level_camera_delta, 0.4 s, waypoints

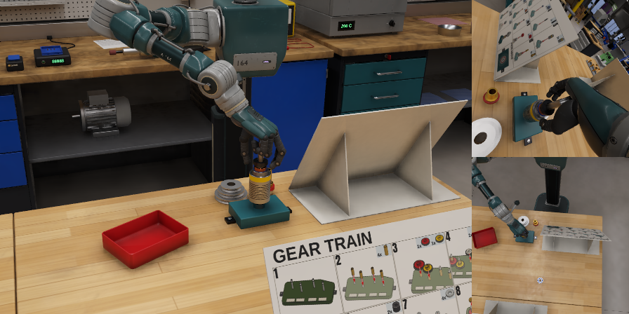R 66 567 1241, -1 100 -1, 96 0 -27, 49, tips 15 15 124, 24 78 125, 6 79 125, -10 40 66, -21 39 59. Base. Camera 1583, 1 41 91, 100 -1 0

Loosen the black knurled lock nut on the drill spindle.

R500500502500558500500t500500500i500500500m500499500r500500500l500500500 B500500500
